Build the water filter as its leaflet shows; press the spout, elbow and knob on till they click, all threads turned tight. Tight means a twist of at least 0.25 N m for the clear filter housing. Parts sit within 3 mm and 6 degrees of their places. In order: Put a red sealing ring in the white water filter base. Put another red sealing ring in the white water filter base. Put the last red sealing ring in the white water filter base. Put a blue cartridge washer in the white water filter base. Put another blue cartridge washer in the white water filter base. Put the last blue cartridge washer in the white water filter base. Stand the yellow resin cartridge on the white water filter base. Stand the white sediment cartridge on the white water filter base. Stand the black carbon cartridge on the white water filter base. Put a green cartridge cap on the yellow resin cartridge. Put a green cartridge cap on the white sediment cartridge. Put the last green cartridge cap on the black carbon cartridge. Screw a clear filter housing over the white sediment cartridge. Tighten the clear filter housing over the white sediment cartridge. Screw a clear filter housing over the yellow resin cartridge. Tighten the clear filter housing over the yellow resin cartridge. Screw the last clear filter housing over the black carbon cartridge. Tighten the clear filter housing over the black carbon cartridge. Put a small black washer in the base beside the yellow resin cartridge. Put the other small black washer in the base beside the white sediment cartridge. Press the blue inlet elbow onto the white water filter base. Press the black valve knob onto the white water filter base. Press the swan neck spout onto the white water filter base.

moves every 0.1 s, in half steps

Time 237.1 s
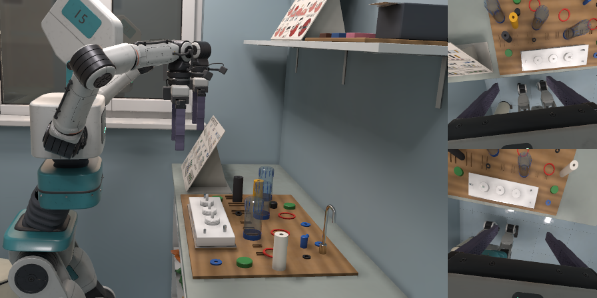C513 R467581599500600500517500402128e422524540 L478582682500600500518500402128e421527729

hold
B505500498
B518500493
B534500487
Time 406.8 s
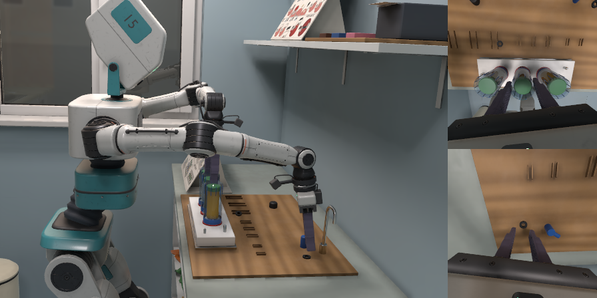C513 R568650582517599498509500600036e486569560 L492621639500600500520500402057e477556712

L500504498500606500500
L500504498500606500500e504514500
L500504498500606500500
L500504498500606500500
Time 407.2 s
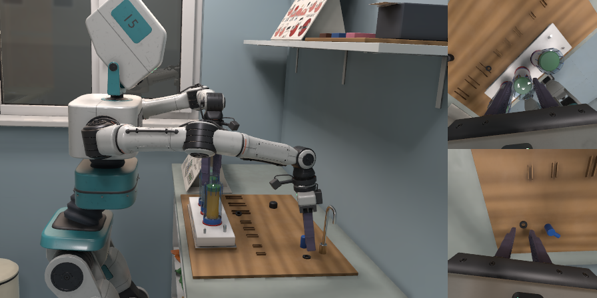C513 R568650582517599498509500600036e486569560 L492621638500600500443500418057e477559712

L500504498500602500500
L500504498500596500500
L502504500500572500511e506534500
L502504500500534500500
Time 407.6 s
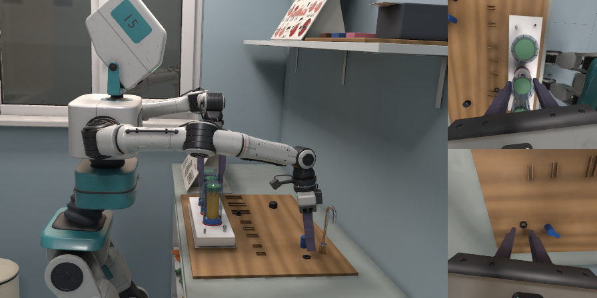C513 R568650582517599498509500600036e486569560 L492621638500600500404500471057e478564712

hold
hold
L500500500500478500500
L500500500500434500500
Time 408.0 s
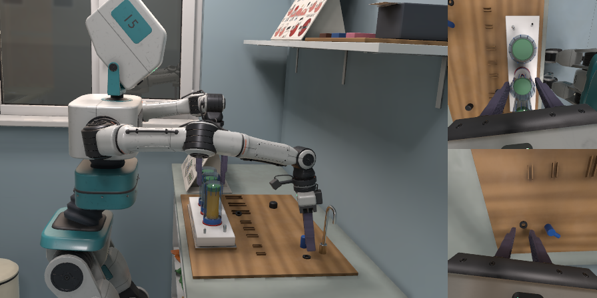C513 R568650582517599498509500600036e486569560 L492622638500600500405500468068e479565711

L502500500500404500500
L502500502500398500500
L500500502500396500500
L500498500500396500500
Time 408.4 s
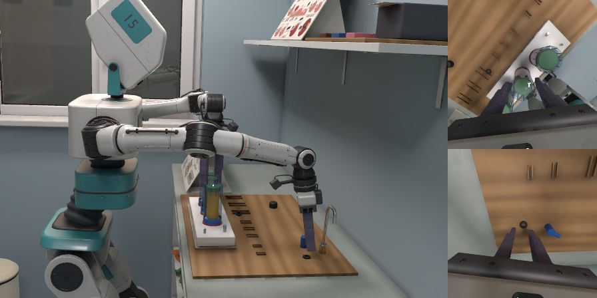C513 R568650582517599498509500600036e486569560 L492622638500600500454500411068e478563712

L500498500498396500500
L500500500498396500500
L500502500500396502500
L500500498500396502500
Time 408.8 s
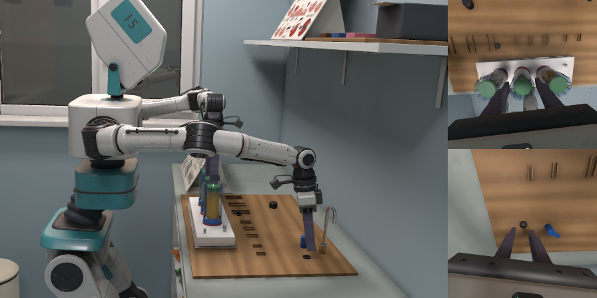C513 R568650582517599498509500600036e486569560 L493622638500600500531500405068e478561712

L500500500500396500500
L500500500500396500500
L500500500500396500500
L500500500500396500500
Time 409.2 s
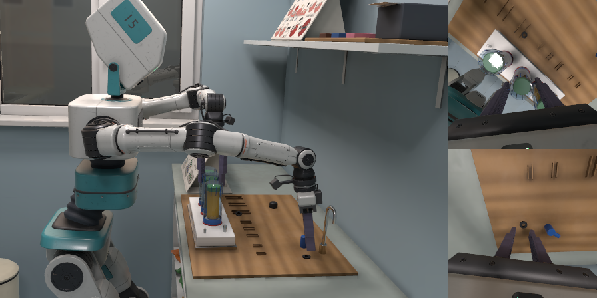C513 R568650582517599498509500600036e486569560 L493622638500600500590500457068e477558712

L498500500500396500500
L500500500500396500500
L500500500500396500500
L500500500500396500500
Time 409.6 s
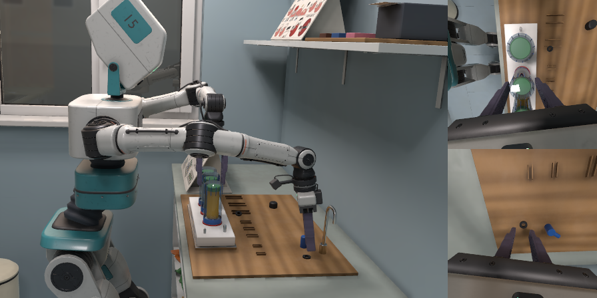C513 R568650582517599498509500600036e486569560 L492622638500600500594500535068e476555712

L500500500500396500500
L500500500500396500500
L500500500500396500500e490474500
L500500500500396500500
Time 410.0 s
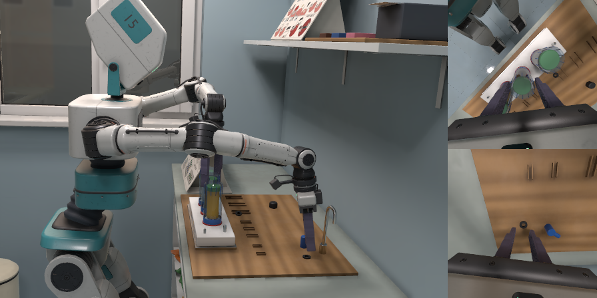C513 R568650582517599498509500600036e486569560 L493622638500600500540500592068e475551711

L500498500500396500500
L500500500500396500500
L500500500500396500500
L500500500500396500500
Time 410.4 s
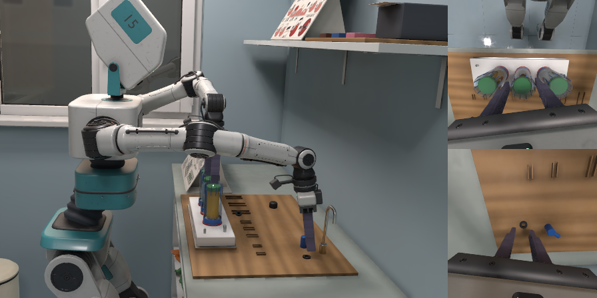C513 R568650582517599498509500600036e486569560 L492622638500600500462500592068e473546710

L500500500500396500500
L500500500500398500500
L500500500500398500500
L500500500500396500500
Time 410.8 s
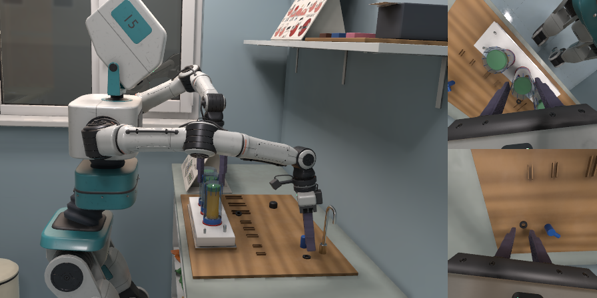C513 R568650582517599498509500600036e486569560 L493622638500600500407500537068e470540709

L500500500500406500500
L498500500500424500500e476462482
L496500500500436502500e444424450
L498500500500446502484e424412428
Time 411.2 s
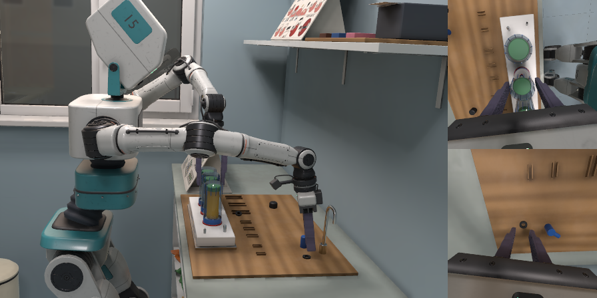C513 R568650582517599498509500600036e486569560 L492622638499600500403499476068e463530703

L504496500500468498500e448448450
hold
hold
L502502500500500500500
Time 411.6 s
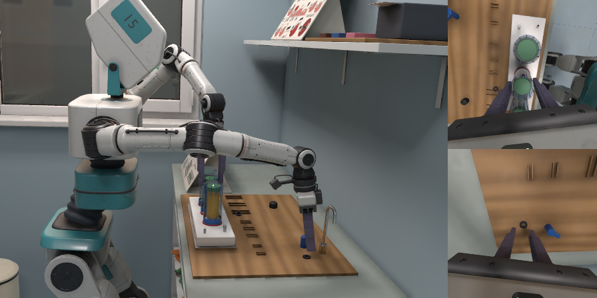C513 R568650582517599498509500600036e486569560 L492622638500600500407500462057e456523696

hold
L502502500500500500494
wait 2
L502502500500546500500
L502502500500590500500
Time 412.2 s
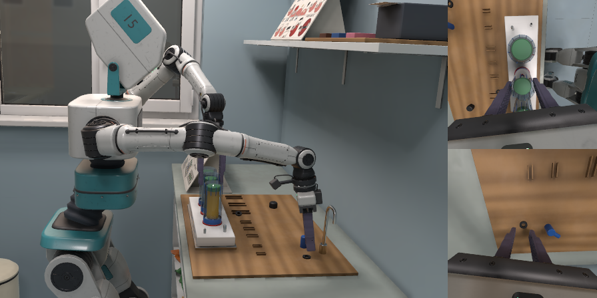C513 R568650582517599498509500600036e486569560 L492622638500600500401500484057e457524697

L502502500500604500500
L502502500500606500500
L502502500500608500500
L504502500500608500500
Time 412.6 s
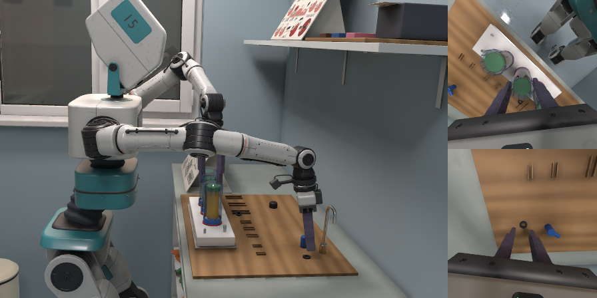C513 R568650582517599498509500600036e486569560 L492622638500600500420500560057e463530703

L504502500500606500500
L504502500500606500500
L504502500500606500500
L506502500500606500500
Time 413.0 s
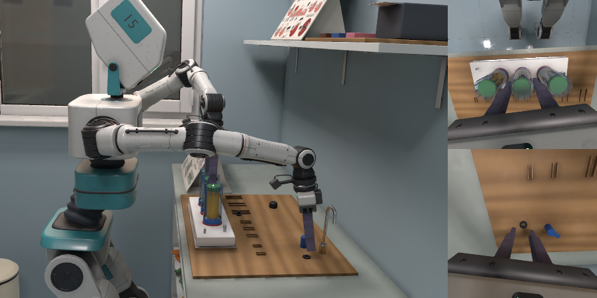C513 R568650582517599498509500600036e486569560 L492622639500600500487500599057e468536707

L506502498500606500500
L506502498500606500500e514526508
L506502498500606500500
L506502498500606500500
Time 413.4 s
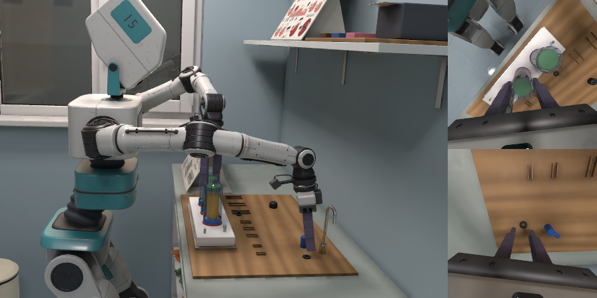C513 R568650582517599498509500600036e486569560 L492622639500600500563500578057e471542710

L504502496500606500500
L504502496500606500500
L504502496500606500500
L504502496500606500500
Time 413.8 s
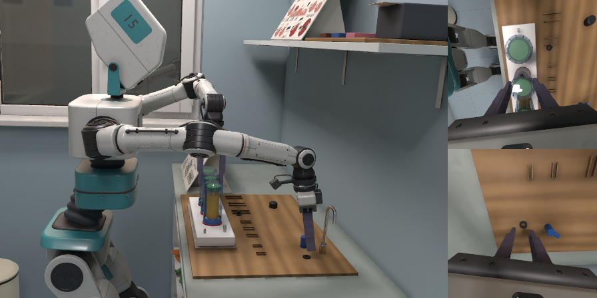C513 R568650582517599498509500600036e486569560 L492622639500600500600500509057e474548711

L504502496500606500500e508520500
L502502496500606500500
L502502494498606500500
L502502496498606500500
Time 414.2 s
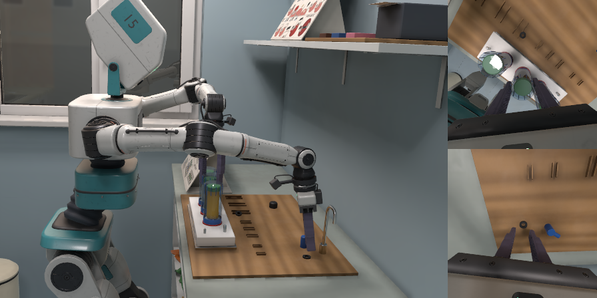C513 R568650582517599498509500600036e486569560 L492622639500600500576500435057e475553712

L500502496498606500500
L500502496498606500500
L500502496498606500500e504514500
L500502496498606500500
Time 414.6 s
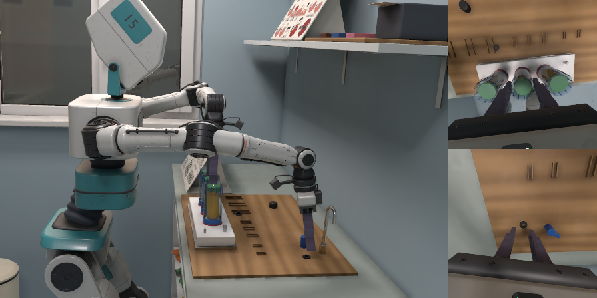C513 R568650582517599498509500600036e486569560 L493622639500600500506500400057e477556712

L500502496498606500500
L500502498498606500500
L500502498498606500500
L500502498498606500500
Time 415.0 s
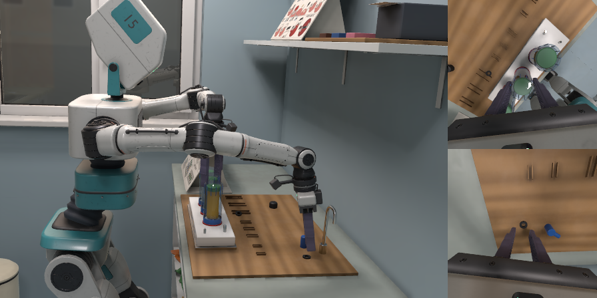C513 R568650582517599498509500600036e486569560 L492622638500600500440500420057e477560712

L500502500498602500500
L500502500498594500511e506528500
L500502500498562500500e506532502
hold
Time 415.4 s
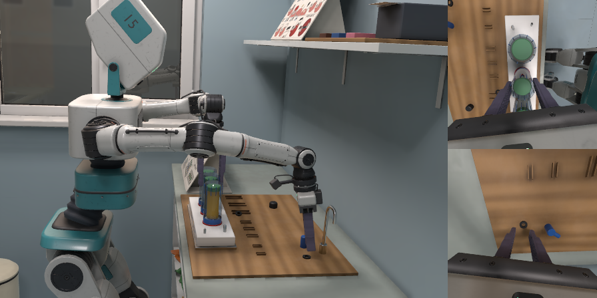C513 R568650582517599498509500600036e486569560 L492622638500600500403500475057e479565711

L502502500500504500500
hold
hold
L500498500498496500500
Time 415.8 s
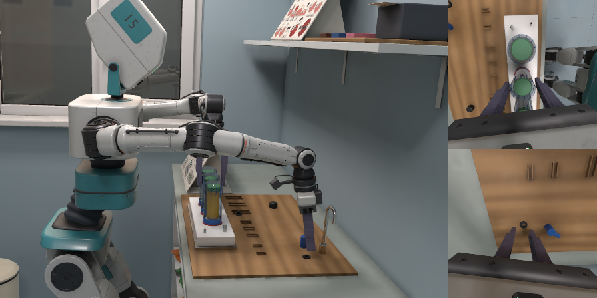C513 R568650582517599498509500600036e486569560 L493623638500600500403500475068e479566711

L500498500498464500500
L500500500500422502500
L500500500500400502500
L500500500500396500500
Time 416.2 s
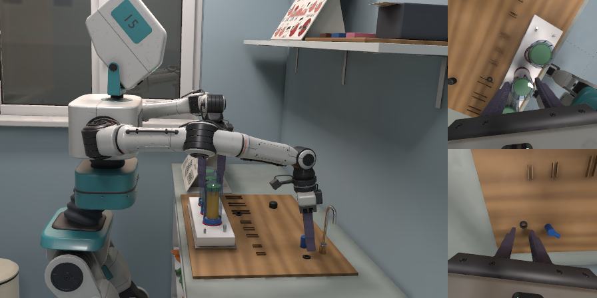C513 R568650582517599498509500600036e486569560 L493622638500600500434500425068e478565712

L500500502500396500500
L500500500500396500500
L500500500500396500500
L500500500500396500500
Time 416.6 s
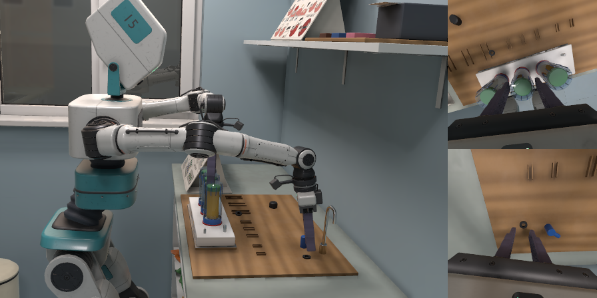C513 R568650582517599498509500600036e486569560 L493622638500600500508500400068e478562712

L500500500500396500500
L500500500500396500500
L500500500498396500500
L500500500498396500500
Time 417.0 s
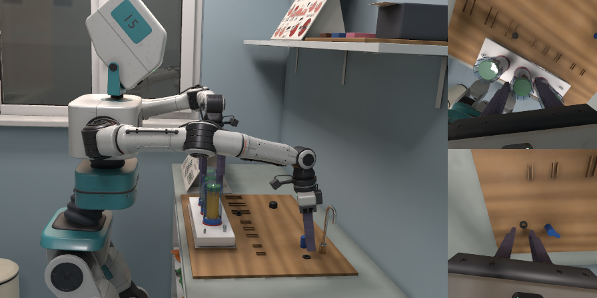C513 R568650582517599498509500600036e486569560 L493622638501600500577499437068e477560712

L500500500500396502500
L500500500500396502500
L500500498500396500500
L500500500500396500500e494478500
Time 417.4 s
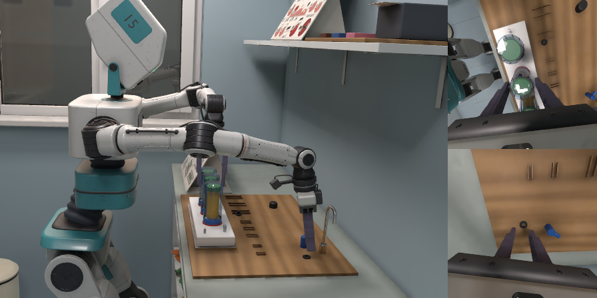C513 R568650582517599498509500600036e486569560 L493623638500600500599500512068e477557712

L500500500500396500500
L500500500500396500500
L500500500500396500500
L500500500500396500500
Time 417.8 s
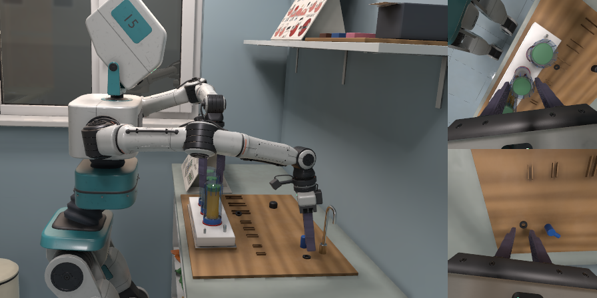C513 R568650582517599498509500600036e486569560 L493623638500600500560500580068e475553712

L500500500500396500500
L498500500500396500500
L500500500500398500500
L500500500500398500500e488472494
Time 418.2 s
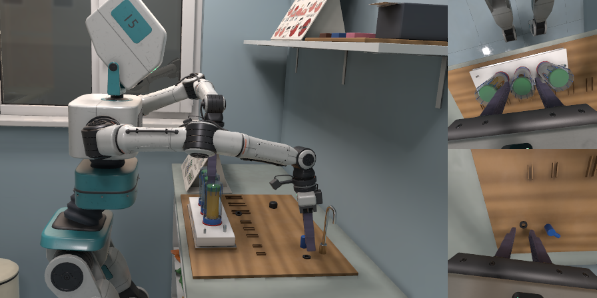C513 R568650582517599498509500600036e486569560 L493623638500600500486500599068e474548711

L500500500500396500500
L500498500500396500500
L500500500500396500500
L500500500500396500500
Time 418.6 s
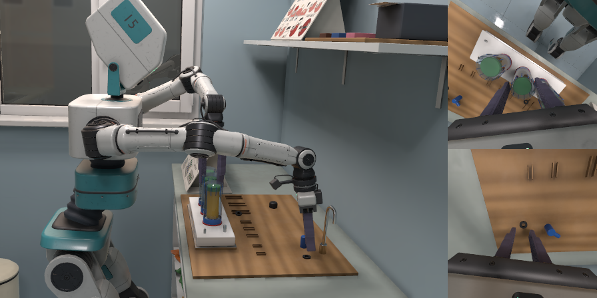C513 R568650582517599498509500600036e486569560 L493622638500600500425500566068e471542709

L500500500500396500500
L500500500500398500500
L500500500500410500500
L498500500500428502500e472458476
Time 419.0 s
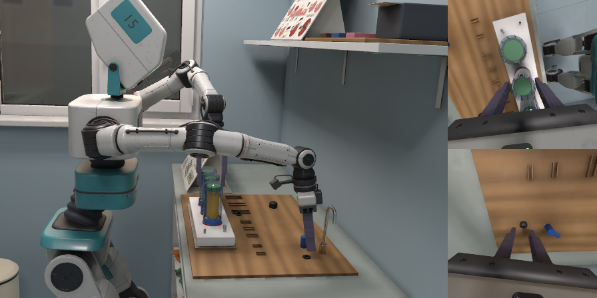C513 R568650582517599498509500600036e486569560 L492623638500600500401500490068e468537707

L496500500500438502500e436420440
L500498500500452500500e428422432
L504496500500476498500
hold
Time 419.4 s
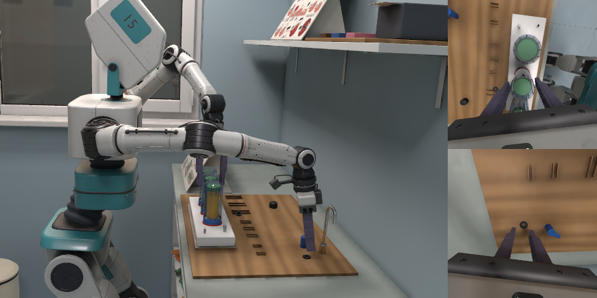C513 R568650581517599498509500600036e486569560 L492622638500600500408500462068e456524696

hold
L498500498500500500484
L498500498
hold
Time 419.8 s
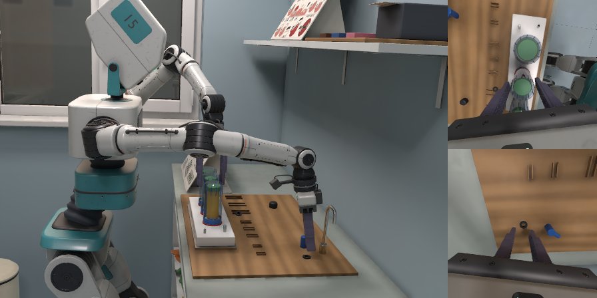C513 R568650582517599498509500600036e486569560 L492622638500600500408500461058e456524696

hold
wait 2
L502500502500502500494
hold
hold
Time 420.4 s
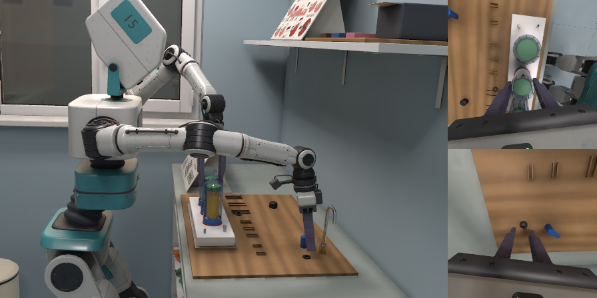C513 R568650581517599498509500600036e486569560 L492622638500600500407500462057e456524696

L502502500500544500500
L500502500500588500500
L502502502500602500500
L502502502500604500500
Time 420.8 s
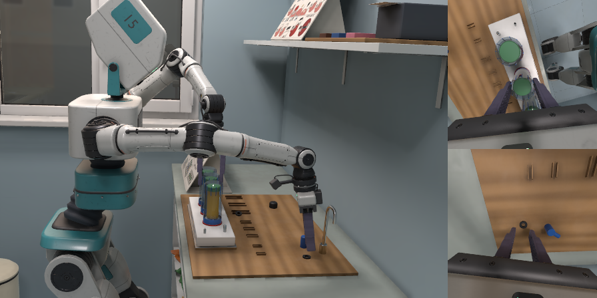C513 R568650582517599498509500600036e486569560 L492622638500600500401500514057e460527701

L502502502500604500500
L504502502500604500500
L504502500500604500500e520526516
L504502500500604500500
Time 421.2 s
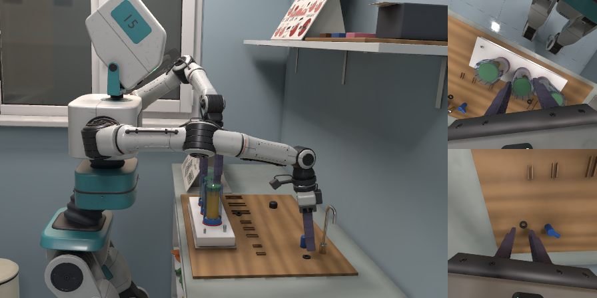C513 R568650582517599498509500600036e486569560 L492622638500600500442500581057e466533705

L506502500500604500500
L506502500500604500500
L506502498500604500500
L506502498500604500500
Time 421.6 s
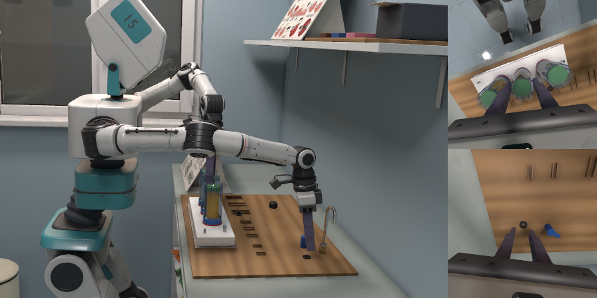C513 R568650582517599498509500600036e486569560 L492623639500600500518500598057e470540709

L506502498500604500500
L506502496500604500500e512524504
L506502496500604500500
L506502496500604500500
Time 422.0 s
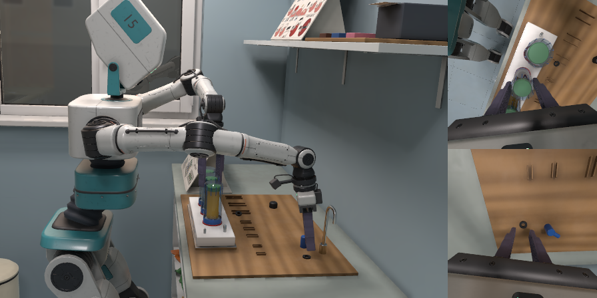C513 R568649582517599498509500600036e486569560 L492623639500600500583500556057e472545711

L504502496500604500500
L504502494500604500500
L504502494500606500500
L502502494500606500500e506516500
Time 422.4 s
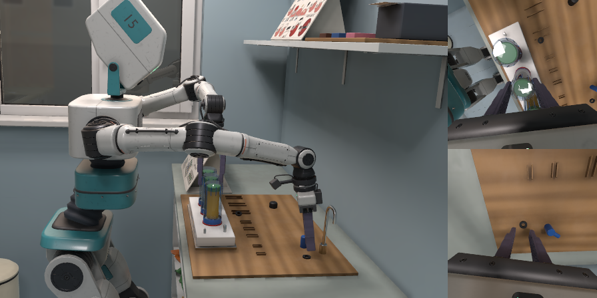C513 R568650582517599498509500600036e486569560 L492623639500600500598500479057e475551712

L502502494498604500500
L502502494498604500500
L500502494498604500500
L500502496498604500500
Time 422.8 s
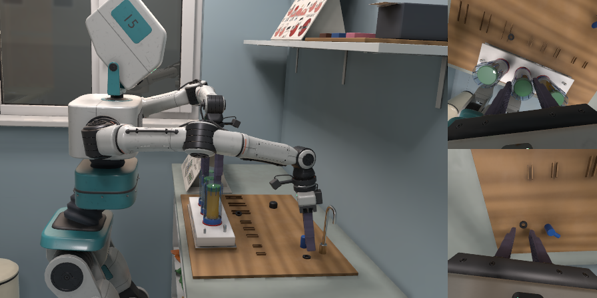C513 R568650582517599498509500600036e486569560 L493623639500600500561500421057e476555712

L500502496498604500500
L500502496498604500500
L498502496500606500500
L498502498500606500500e502510500
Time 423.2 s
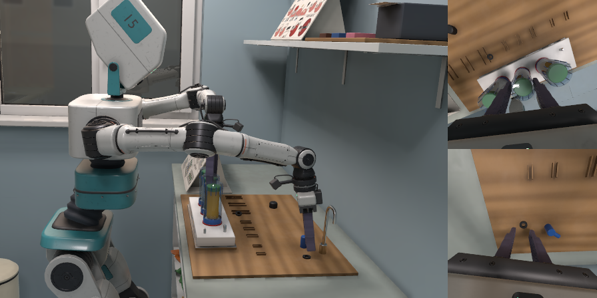C513 R568650582517599498509500600036e486569560 L493623639500600500475500403057e477559712

R500500500 L498502498500604500500
L500502500500604500500
L500502500500602500500
L500502500500596500500e506528498
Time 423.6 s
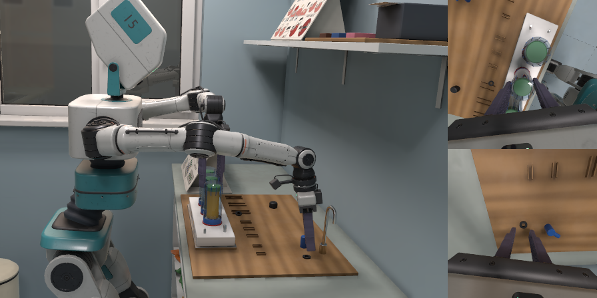C513 R568650582517599498509500600036e486569560 L492623638500600500419500442057e478562712

L500502500500564500500e506532500
L500502502500526500500
hold
hold
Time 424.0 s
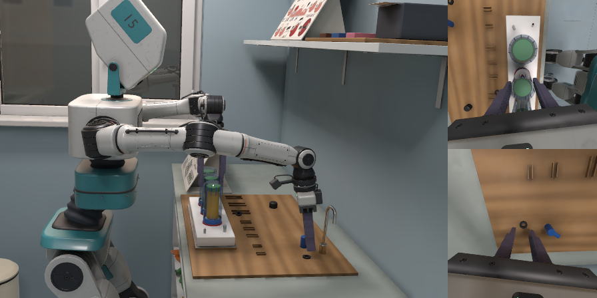C513 R568650582517599498509500600036e486569560 L492623638500600500404500472057e479566711

R502516502 L500502504500508500513
R502532502
R502536502
R502532502
